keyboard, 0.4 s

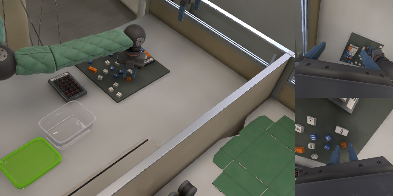R 63 1051 1140, 0 100 -1, 99 0 -13, 24. L 280 803 1285, 0 100 0, -61 0 -79, 110. Camera 1088, 10 72 69, 99 -13 0

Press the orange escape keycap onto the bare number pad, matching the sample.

R> a1 f9
